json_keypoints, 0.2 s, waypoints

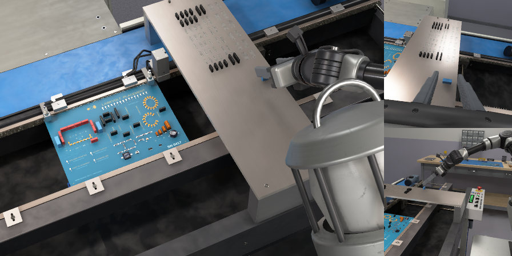R 635 -154 302, 73 3 -68, 4 -100 0, 48. Camera -241 442 1441, 55 -24 -80, -42 -91 -1
{"arm": {"points": [547.1, -157.1, 384.2, 633.7, -119.4, 302.6, 636.2, -187.6, 302.4]}}

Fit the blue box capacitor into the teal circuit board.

{"arm": {"points": [553.4, -158.1, 365.2, 639.9, -120.5, 283.6, 642.4, -188.7, 283.3]}}
